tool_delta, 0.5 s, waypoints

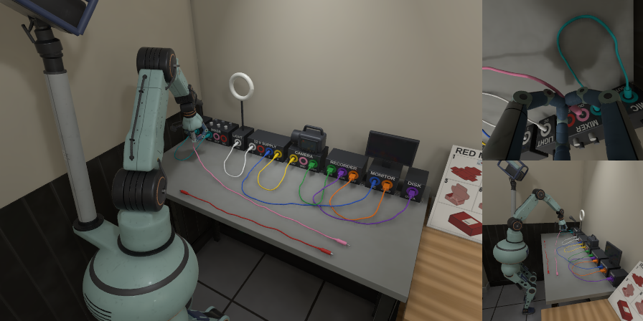R -233 701 1267, 9 98 17, 2 -18 98, 0, tips 0 -3 130, 9 7 131, -8 4 130. Base. Camera 786, -2 54 84, 100 4 0

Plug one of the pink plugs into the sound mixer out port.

R482517544499497519510t500514488i479487480m519489481 B500500500
